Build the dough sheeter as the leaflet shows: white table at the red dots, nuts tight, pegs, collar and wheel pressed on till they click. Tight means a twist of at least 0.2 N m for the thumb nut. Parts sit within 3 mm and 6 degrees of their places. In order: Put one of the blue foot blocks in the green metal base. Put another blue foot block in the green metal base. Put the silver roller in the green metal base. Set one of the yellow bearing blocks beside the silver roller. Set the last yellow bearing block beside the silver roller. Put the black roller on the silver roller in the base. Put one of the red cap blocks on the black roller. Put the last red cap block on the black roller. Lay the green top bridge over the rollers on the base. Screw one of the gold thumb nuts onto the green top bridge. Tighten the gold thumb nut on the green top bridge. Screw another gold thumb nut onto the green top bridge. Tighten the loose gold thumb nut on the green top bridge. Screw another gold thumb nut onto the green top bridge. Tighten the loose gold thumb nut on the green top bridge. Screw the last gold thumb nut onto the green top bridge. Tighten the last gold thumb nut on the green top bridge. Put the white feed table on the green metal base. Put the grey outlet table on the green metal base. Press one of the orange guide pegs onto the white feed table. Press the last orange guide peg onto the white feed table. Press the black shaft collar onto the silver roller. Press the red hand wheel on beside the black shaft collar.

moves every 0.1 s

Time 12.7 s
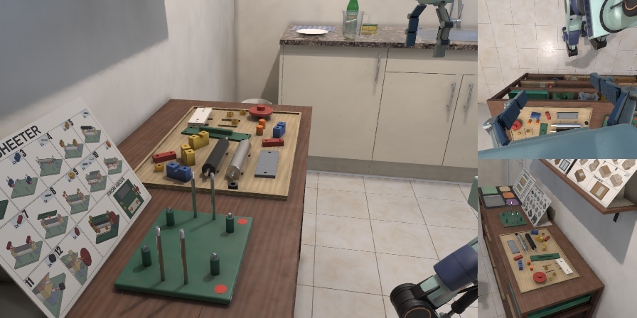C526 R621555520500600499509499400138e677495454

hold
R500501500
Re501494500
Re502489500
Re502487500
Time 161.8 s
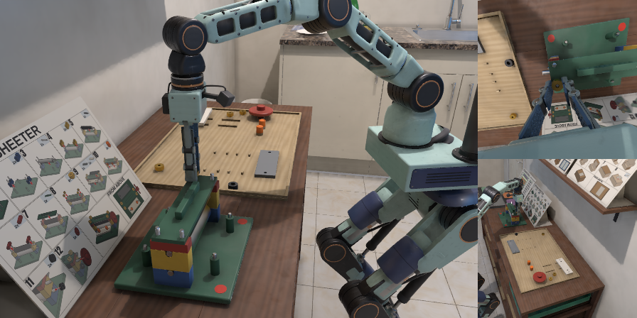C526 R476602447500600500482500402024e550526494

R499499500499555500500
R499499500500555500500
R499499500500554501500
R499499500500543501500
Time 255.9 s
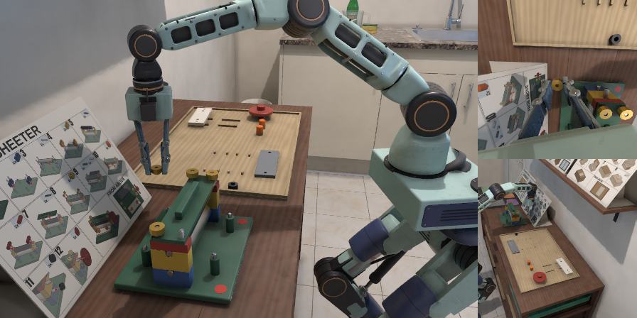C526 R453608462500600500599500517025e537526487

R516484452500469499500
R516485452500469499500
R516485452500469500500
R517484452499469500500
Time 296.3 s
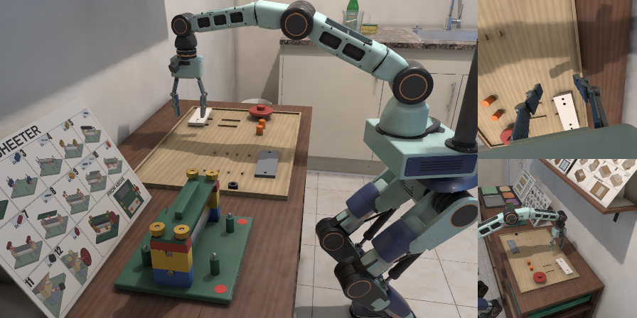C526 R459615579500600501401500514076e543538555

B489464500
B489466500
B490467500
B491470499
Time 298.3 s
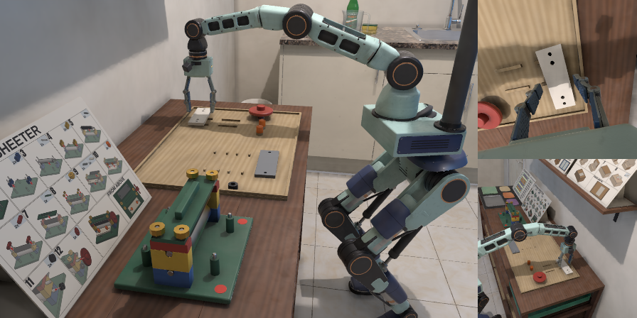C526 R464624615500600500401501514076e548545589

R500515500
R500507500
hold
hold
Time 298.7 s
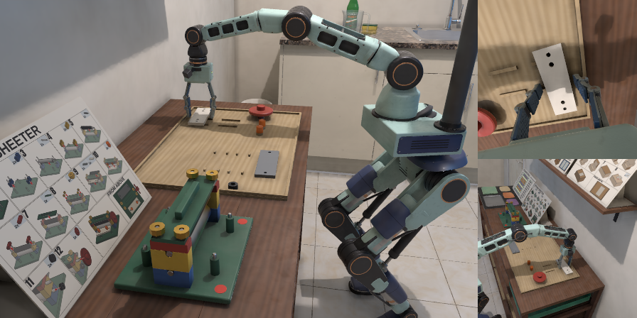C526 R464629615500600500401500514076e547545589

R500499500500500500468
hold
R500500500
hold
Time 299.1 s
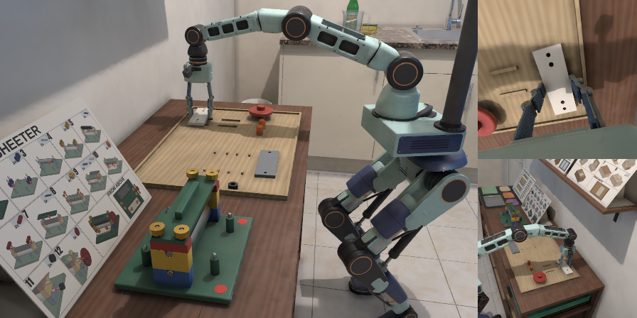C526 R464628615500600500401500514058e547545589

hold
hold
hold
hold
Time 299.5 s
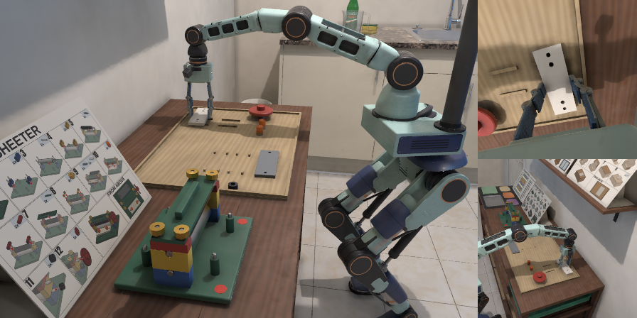C526 R464628615500600500401500514057e547545589

R503487496
R507474491500500501500
R516470479501500503500
R526477468501501503500
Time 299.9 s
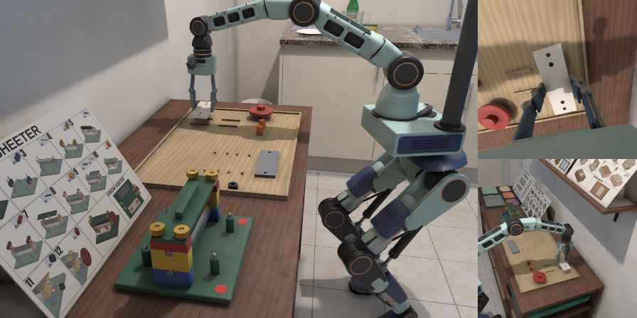C526 R469619608497600500401497514057e552534585

R531480462501501503500
R532481461501501503500
R533484460500501503500
R533484459500501503500
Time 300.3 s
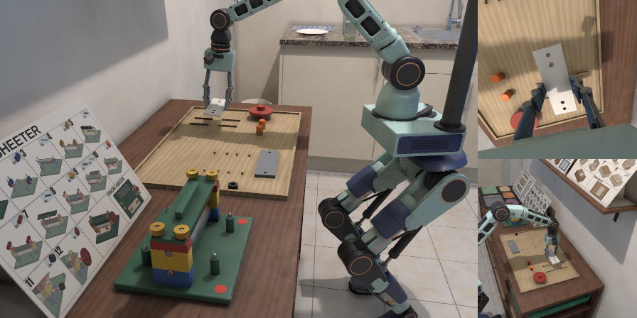C526 R483612591491600502402491516057e568513574

R532484460501501503500
R532484460501501503500
R532484460500501503500
R533484460500501503500
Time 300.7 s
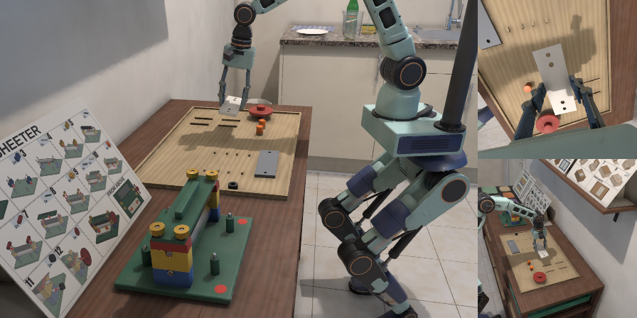C526 R497605574485599503403484517057e585500567

R532484460500501503500
R532484459500501503500
R532484459500501503500
R533484460501501503500
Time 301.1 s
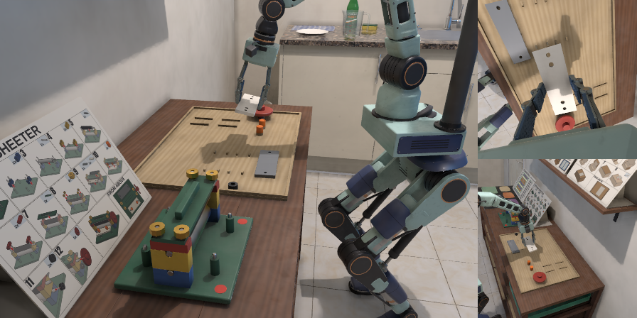C526 R511598557479598504404479518057e603493564

R531484461501501503500
R529487463500501503500
R522494472500501502500
R515501482500500501500
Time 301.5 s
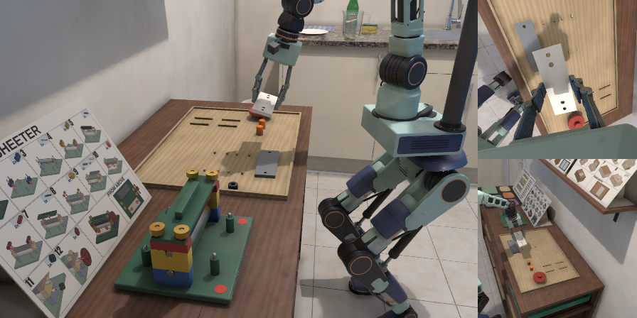C526 R522594543474596506406474520057e615490566

R507503491
hold
hold
hold
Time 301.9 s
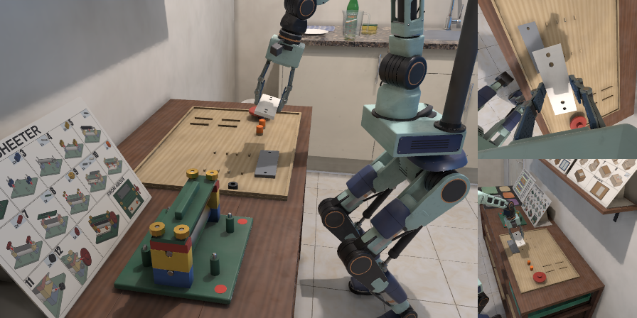C526 R524595542475597505405474519057e616490566

hold
B501502500
B502505500
B503508500
B503511500
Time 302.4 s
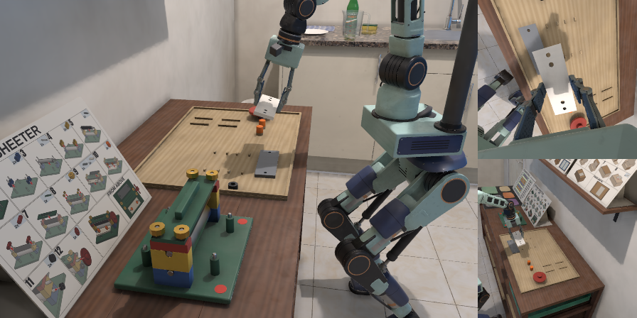C526 R523594540475597505405474519057e616490564

B504514500
B505517500
B506519500
B507521500
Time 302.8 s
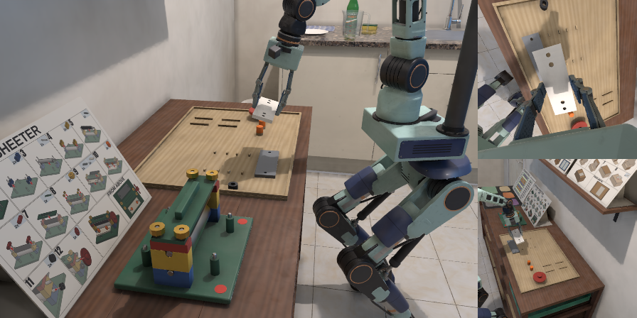C526 R522595533475597505405474519057e614490557

B508523500
B508526500
B509529500
B509530500
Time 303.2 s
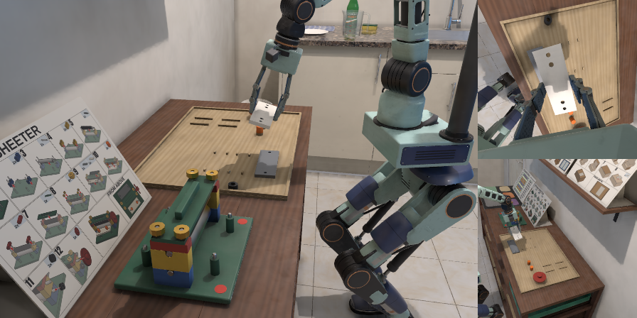C526 R519594521475597505405474519057e612490545

B510531500
B511533500
B512536500
B512537500
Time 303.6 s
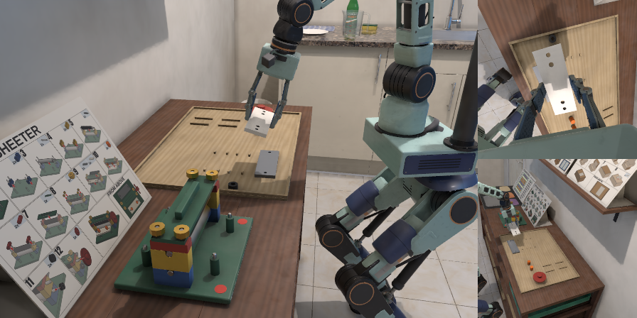C526 R516594507475597505405474519057e608490531

B512537500
B512538500
B512540500
B512540500
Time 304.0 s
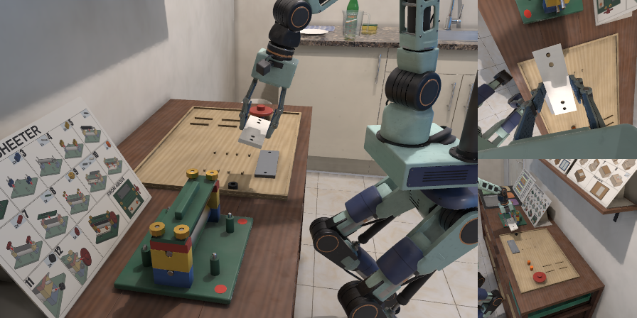C526 R512595490475597505405474519057e605490513

B513540500
B513540500
B513539500
B513540500
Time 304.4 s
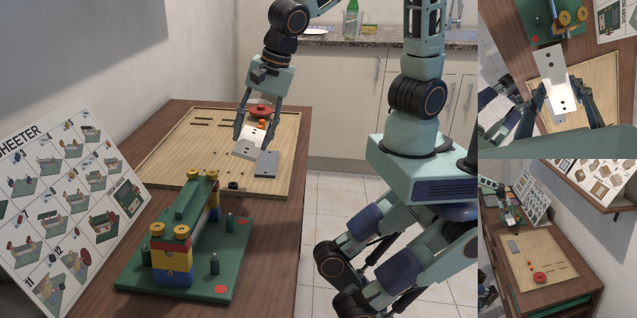C526 R508594472475597505405474519057e601490496

B512539500
B512539500
B512538500
B512537500
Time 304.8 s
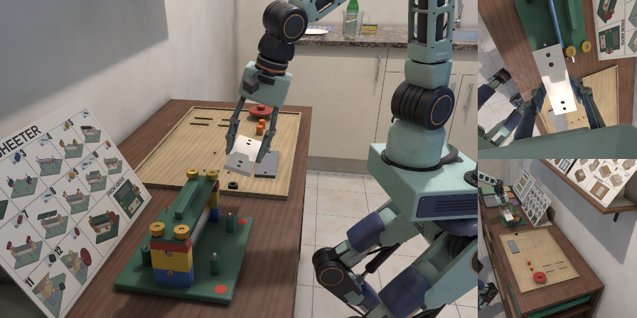C526 R505594455475597505405474519057e597490478

B511535500
B511534500
B511533500
B510531500
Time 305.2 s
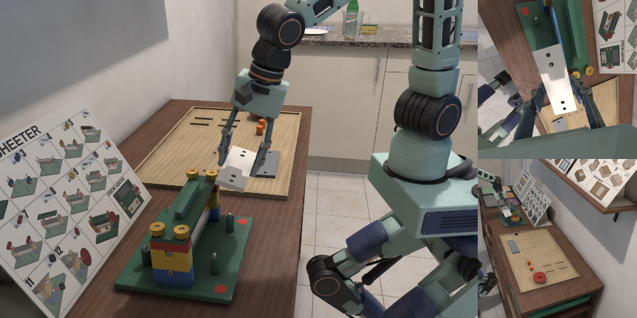C526 R501595439475597505405474519057e594490463

B509528500
B508526500
B508524500
B507523500
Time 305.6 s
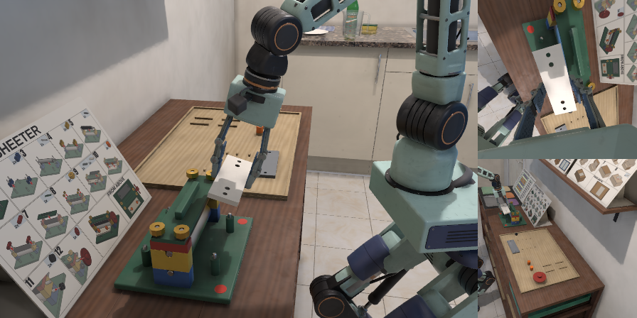C526 R499594427475597505405474519057e591490451

B506520500
B506517500
B505515500
B504513500
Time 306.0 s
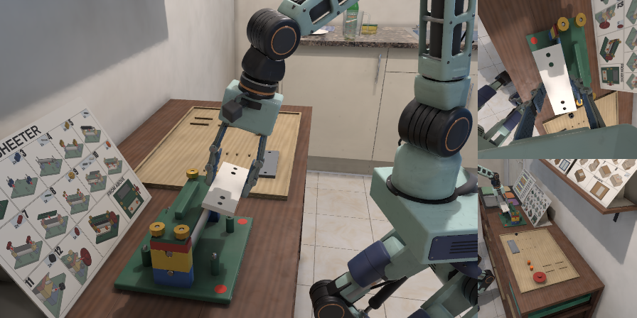C526 R497595419475597505405474519057e590490443

B503510500
B502506500
B501503500
hold
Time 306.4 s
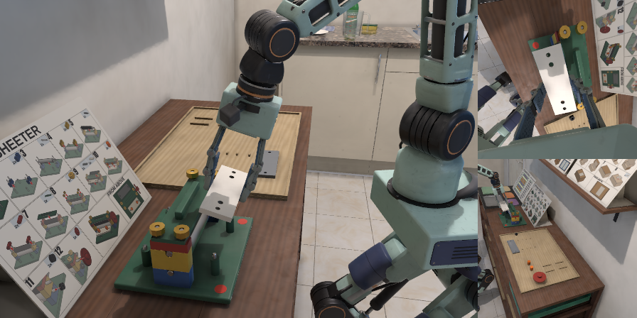C526 R496595416475597506405474519057e589490440

hold
hold
R500511498
R499523495
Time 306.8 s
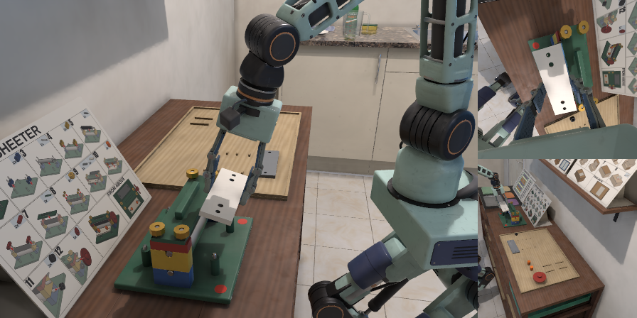C526 R496598416475597505405474519057e588490440

R498531493
R499532494
R500528496
R500520498
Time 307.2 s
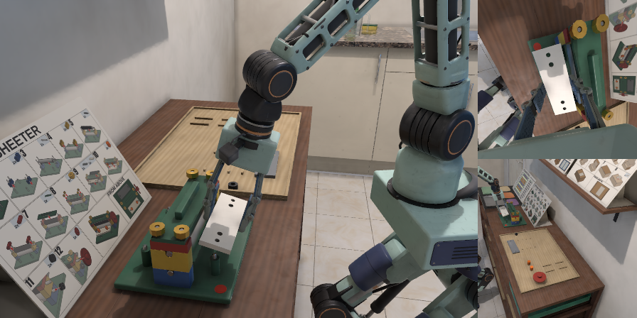C526 R496609414475597506405474519057e581492435

R500510500
hold
hold
hold
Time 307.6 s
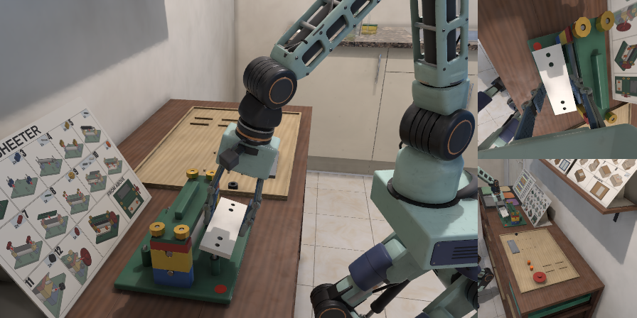C526 R496612413475597505405474519057e580492434

R498505505
R497510509
R498511509
R499508506
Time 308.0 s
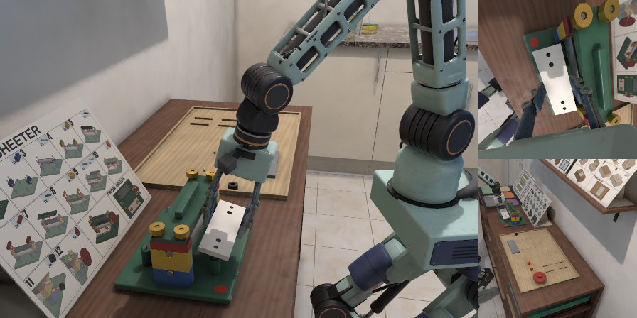C526 R495616417475597505405474519057e578493434

R499507504
R499506502499500499500
R500505500499500498500
R499505500500500498500
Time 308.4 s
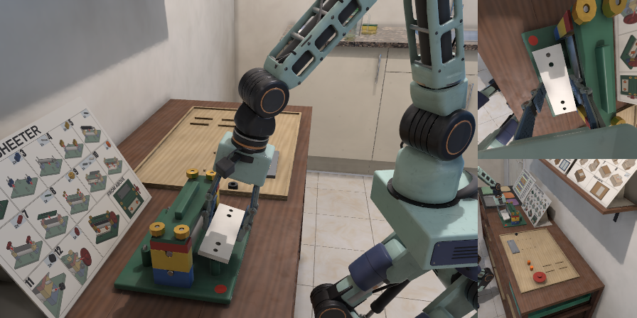C526 R495618417476597505405476519057e576493434

hold
hold
R500500500500500500500
hold
R500500500500500500515
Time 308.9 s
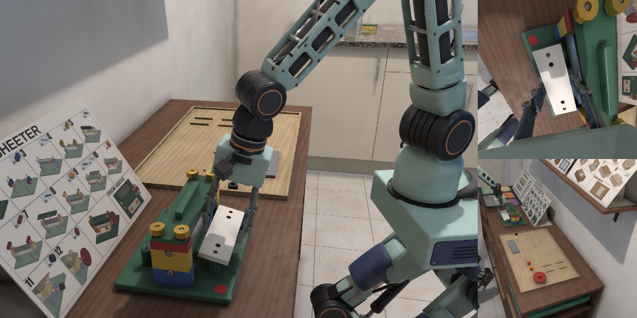C526 R494619417477597505405477519058e575494433

R501500500500500500508
hold
R499499501
hold
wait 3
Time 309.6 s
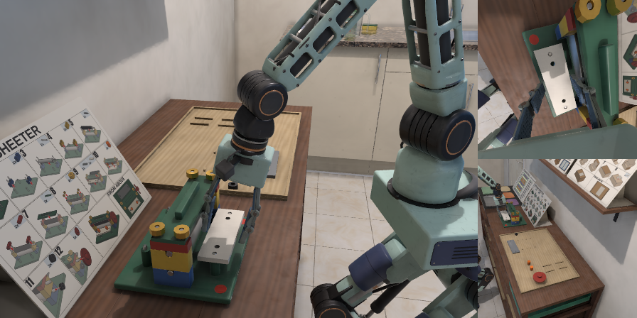C526 R495619417477597505405477519065e575494433

R502492500
R504484499
R509478498
R512475497
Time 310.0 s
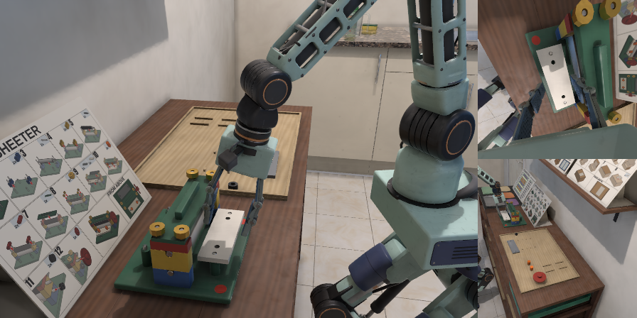C526 R497613417477597505405477519065e580492436

R509471499
R504466503
R504464517500500498500
R507468532500500497500
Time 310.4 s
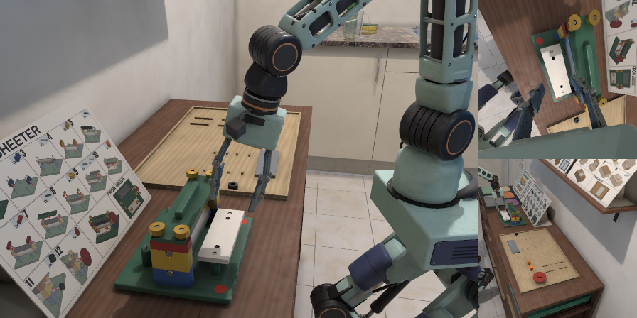C526 R500599419478597505405477519065e589490441

R510480544499500497500
R511494550499499496511
R511505552500499496500
R512510552500500496500
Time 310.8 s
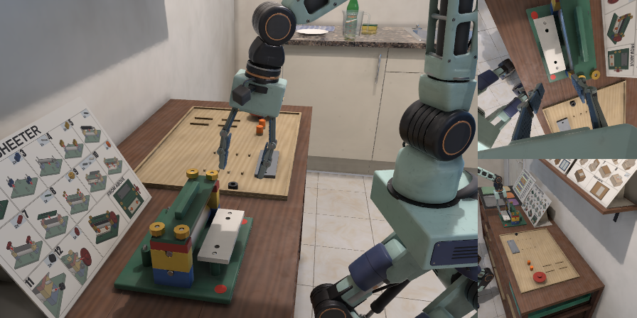C526 R504595440482598503403482518073e596489446

R512512553500500496500
R512512553500500496500
R512512553500500497500
R512511553500499497500
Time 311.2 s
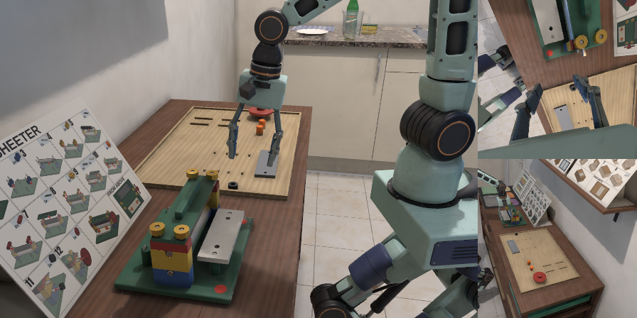C526 R509600463488599501402488518076e594489448

R511511553501499496500
R511511552501500496500
R512512552500500496500
R512512553500500496500
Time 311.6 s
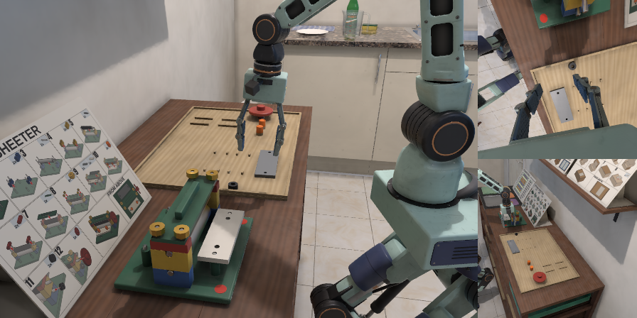C526 R514605485493600500402493517076e586490449

R512512552500499497500
R512511552500499497500
R512512551501500497500
R510515545501500497500
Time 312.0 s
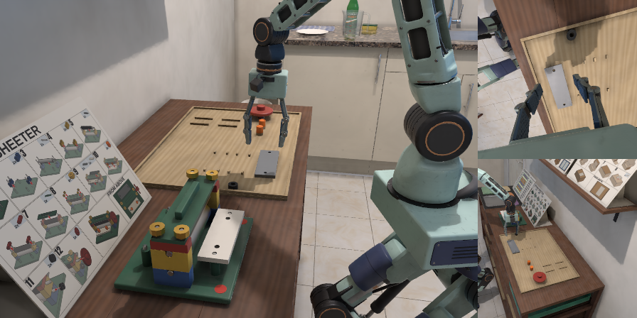C526 R519610508498600499401498516076e573494455

R508518533500500497500
R504518518
R501512506
hold
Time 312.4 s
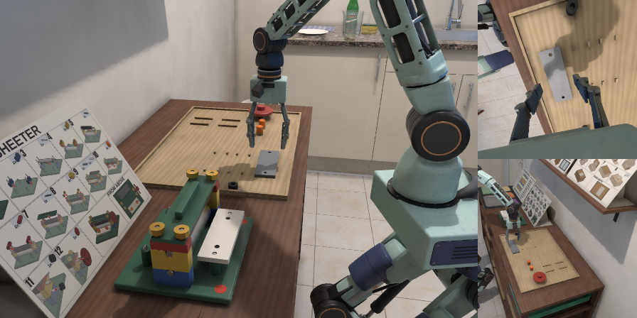C526 R521617517501600499401501516076e565498460

hold
hold
R500510501501500500500
R501521501
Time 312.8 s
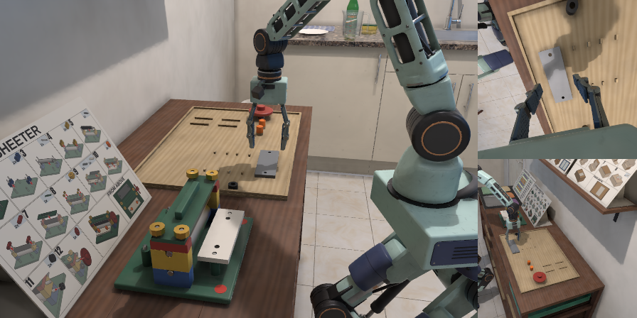C526 R521618517500600500401500516076e564498460

R501526501
R501524501
R501520500
R500515500
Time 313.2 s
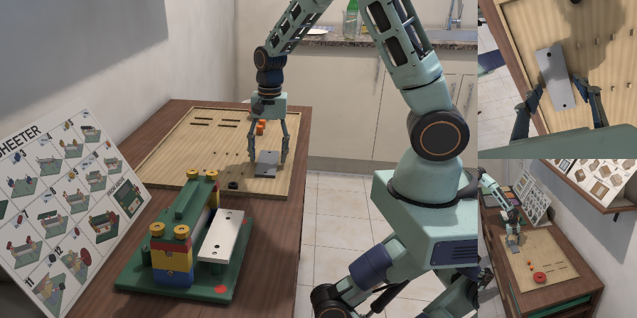C526 R522629518501600500401501517076e559501463

R500507500
hold
hold
R500500500500499500468
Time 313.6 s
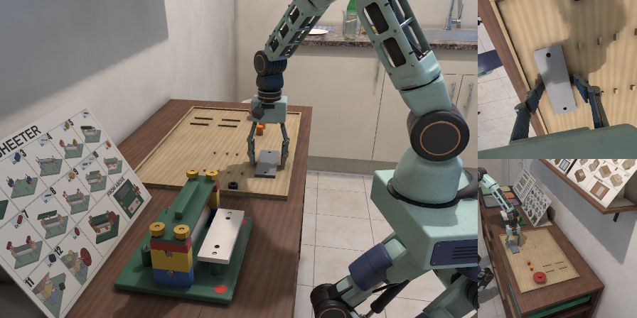C526 R522630518501600500401501516076e558502463

hold
R500500500500500500500
hold
hold
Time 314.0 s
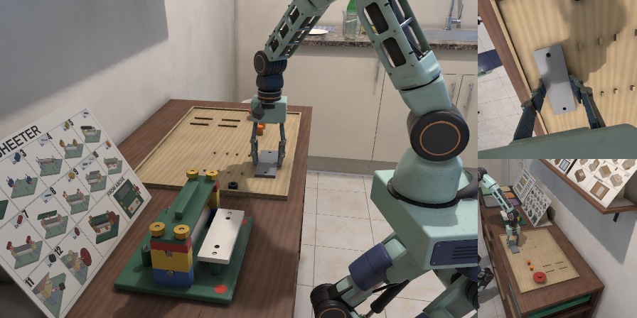C526 R522630518501600500401501516057e558502463

hold
hold
hold
R500484500
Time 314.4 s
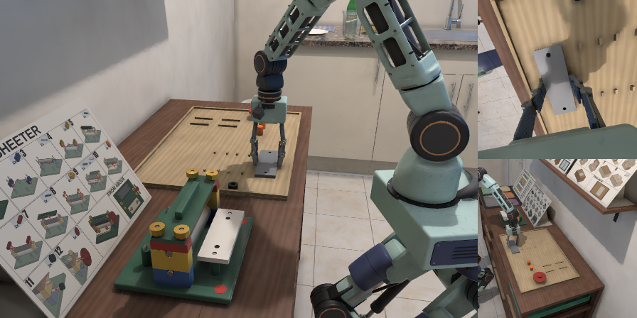C526 R522630518501600500401501516057e558502463

R499467499
R497455497
R494450493
R489451485499500498500
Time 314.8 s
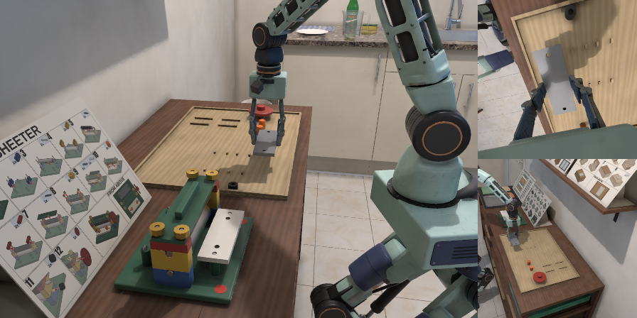C526 R520610515500600500401500516057e567496458

R484455476
R477464469499501497500
R473471463499501496500
R470480459499500496500
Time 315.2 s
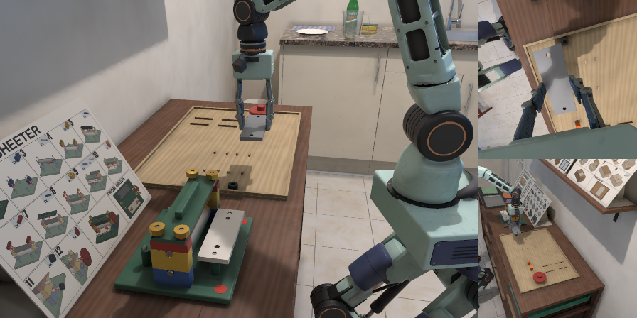C526 R510595501505600499402505517057e572494452

R468486456499500496500
R468492456499501496500
R467495456498501497500
R468497456498500497500
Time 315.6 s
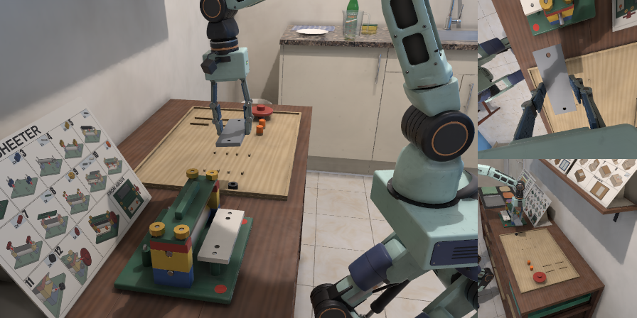C526 R496592483511599498402511518057e565496447

R468498456499500497500
R467498455499500497500
R468498456499501497500
R467497455498501496500
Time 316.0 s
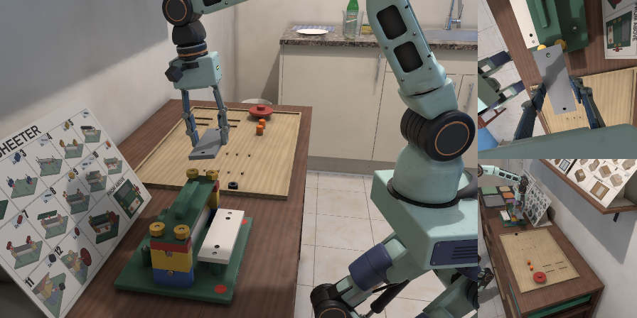C526 R482591463516599497403517518057e555502442

R467498455499500496500
R468498456499500497500
R468498455499501497500
R468501456499501497500
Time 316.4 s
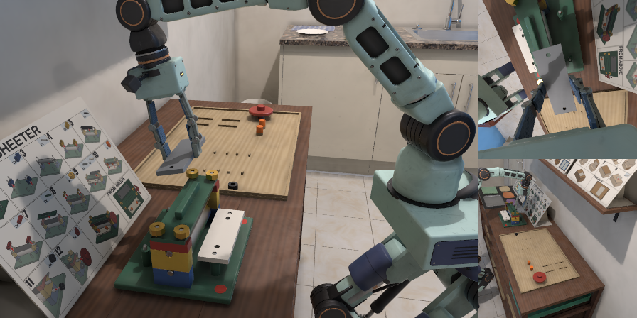C526 R469590444522597496404523519057e542512436

R468505456498500497500
R470513459498500497500
R473522463499501497500
R481535476
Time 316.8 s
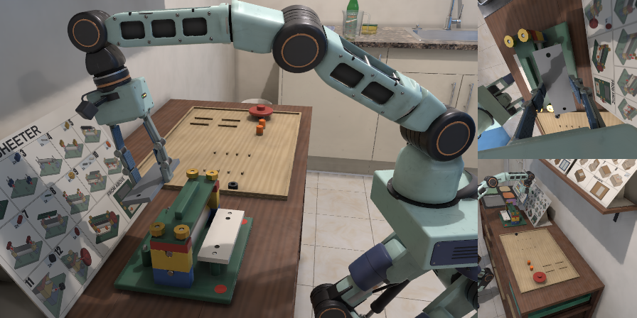C526 R456597427527596495406528519057e527531432

R491543489
R498539497
R499528500
R500515501
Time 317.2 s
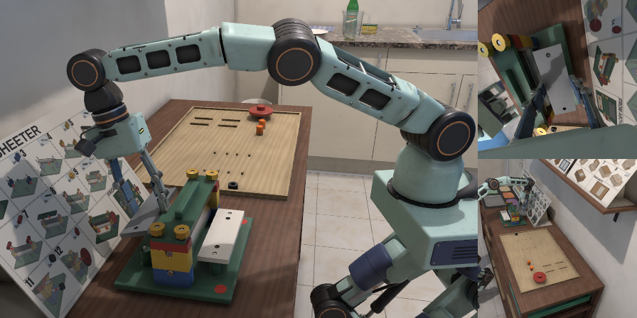C526 R455612425527596495406528519057e524536430

R500505501500500500500
hold
hold
R504505498
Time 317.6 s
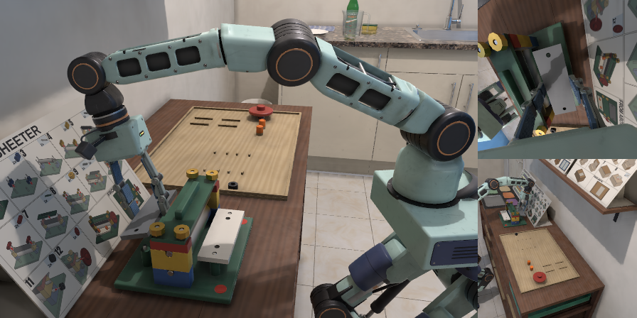C526 R455613425527596495406528519057e524537430

R508509496501499501500
R507509495
R504507497
R502507500
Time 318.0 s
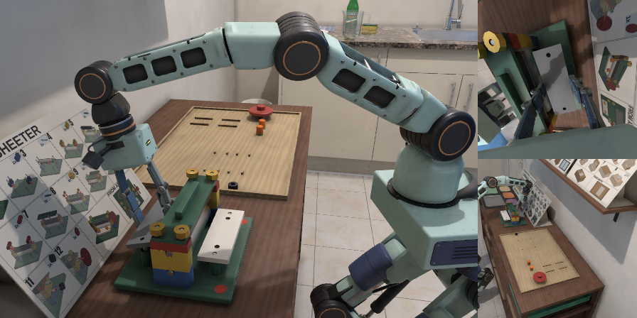C526 R458617424526596496405527519057e526533428

R501506500500500501500
R500504499500500502500
R501504500501500502500
R500503500
